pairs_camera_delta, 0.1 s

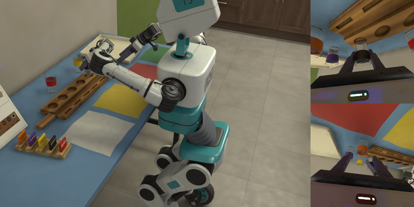R -197 -253 1909, -73 50 47, -16 54 -83, 84. L -382 -205 1889, -54 30 78, -69 37 -62, 53. Base. Camera 961, 4 -83 -55

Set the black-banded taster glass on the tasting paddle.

R: position x=+0 y=+0 z=+0 | L: position x=+0 y=+5 z=+3 grip=-10
